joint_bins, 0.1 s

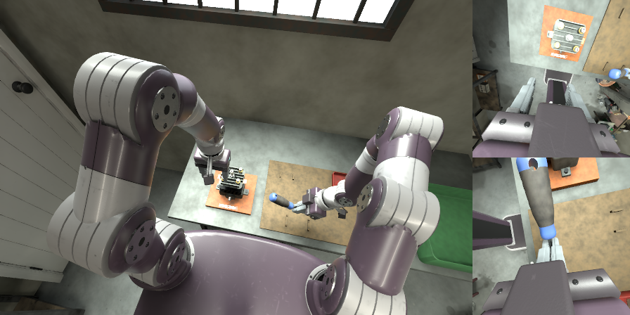R joints 13 59 11 118 -87 -28 -18, 348 -149 920, 1 48 -88, 100 -1 0, 6. L joints -8 -3 40 115 -1 29 9, 332 152 1103, -1 1 -100, 0 -100 -1, 60. Torso joints 863. Base. Camera 11 14 1726, 54 11 -84, 21 -98 0

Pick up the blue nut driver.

133 135 125 123 113 110 137 0 114 133 125 121 128 132 142 163 128 128 128 128
